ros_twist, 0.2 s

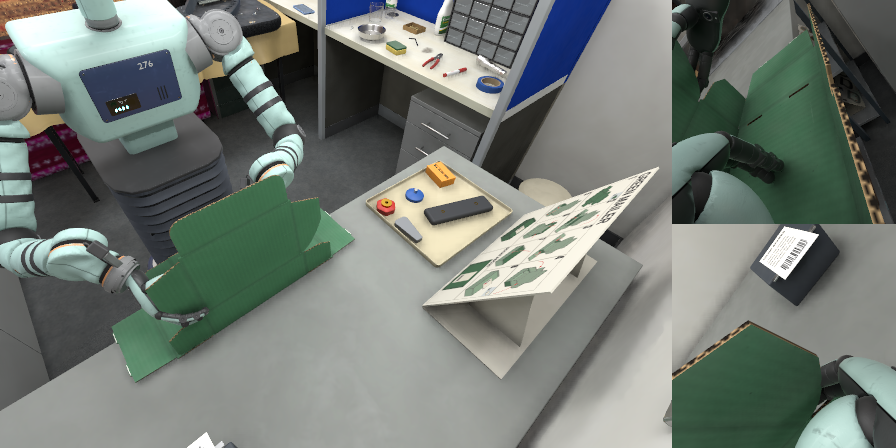R 589 -122 937, 39 91 -10, 70 -37 -61, 53, tips 13 7 104, 17 73 106, 3 72 106. L 509 18 833, 3 -3 -100, -43 90 -4, 81, tips 13 8 103, 18 -89 104, 4 -89 105. Base. Camera 969 -150 1484, -49 44 -75, 65 76 3

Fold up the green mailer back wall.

right_twist: {linear: {x: -0.084, y: 0.004, z: -0.015}, angular: {x: -0.13, y: -0.40, z: 0.00}}
right_gripper: {position: 0.050}
right_thumb: {thumb_x: 0.000, thumb_y: 0.000, thumb_z: 0.000}
right_index: {index_x: 0.000, index_y: 0.000, index_z: 0.000}
right_middle: {middle_x: 0.000, middle_y: 0.000, middle_z: 0.000}
left_twist: {linear: {x: 0.000, y: 0.000, z: 0.000}, angular: {x: 0.00, y: 0.00, z: 0.00}}
left_gripper: {position: 0.081}
left_thumb: {thumb_x: 0.000, thumb_y: -0.005, thumb_z: 0.001}
left_index: {index_x: 0.000, index_y: 0.000, index_z: 0.000}
left_middle: {middle_x: 0.000, middle_y: 0.000, middle_z: 0.000}
cmd_vel: {linear: {x: 0.000, y: 0.000}, angular: {z: 0.00}}
